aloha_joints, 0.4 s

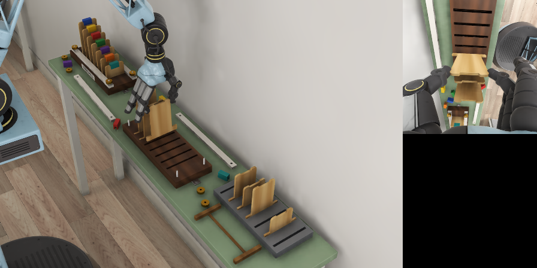R joints -10 24 -20 123 15 34 155, 584 -67 193, 1 0 -100, -100 -6 -1, 76, tips 0 -52 176, 30 98 176, 0 48 178, -30 102 174. Torso joints 569. Base. Camera -60 -1420 1284, 40 66 -63, 86 -51 0
[-0.175, 0.427, -0.355, 2.154, 0.262, 0.592, 2.710, 0.50, 0.000, -0.052, 0.176, 0.030, 0.098, 0.176, 0.000, 0.048, 0.178, -0.030, 0.102, 0.174, 0.569, 0.000, 0.000, 0.000]

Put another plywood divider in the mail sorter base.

[-0.182, 0.444, -0.342, 2.167, 0.280, 0.565, 2.711, 0.40, 0.000, -0.029, 0.173, 0.030, 0.098, 0.176, 0.000, 0.015, 0.171, -0.030, 0.108, 0.171, 0.569, 0.000, 0.000, 0.000]
